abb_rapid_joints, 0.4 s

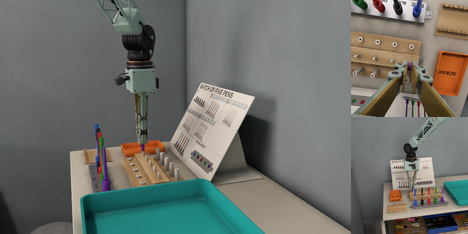R joints 45 54 79 0 47 44, 687 -652 905, 0 0 -100, 100 1 0, 10. Torso joints 152. Camera -449 -431 1223, 94 -28 -21, -29 -96 -1
MoveAbsJ [44.8,53.6,79.3,0.0,46.9,44.5], vmax, fine, tool0;
g_MoveTo 9.6;
Set_torso [152.4];

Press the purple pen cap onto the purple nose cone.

MoveAbsJ [45.0,48.3,81.0,0.0,50.8,44.2], vmax, fine, tool0;
g_MoveTo 0.0;
